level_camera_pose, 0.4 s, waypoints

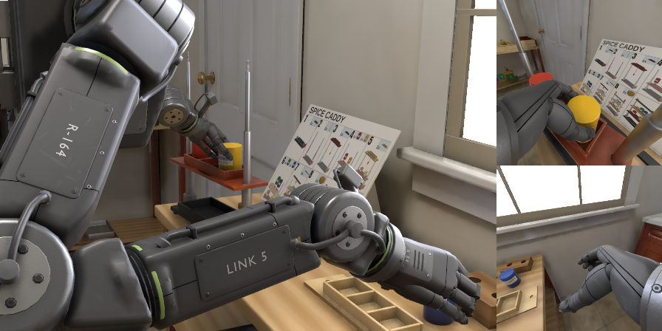R 208 314 676, 20 71 68, 96 0 -28, 72, tips 13 -3 105, 18 81 106, 3 82 105, -11 82 102, -24 83 89. L -42 326 1419, 65 76 2, 3 0 -100, 48, tips 13 -8 104, 18 -69 105, 3 -69 105, -11 -64 102, -23 -64 92. Base. Camera 526, 0 24 97, 100 -1 0
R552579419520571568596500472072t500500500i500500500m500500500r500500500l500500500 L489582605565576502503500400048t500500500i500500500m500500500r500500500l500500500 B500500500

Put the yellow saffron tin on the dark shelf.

Rt500499500 L490582605565576502503500400057t500506500i500495500m500495500r500494500l500494500
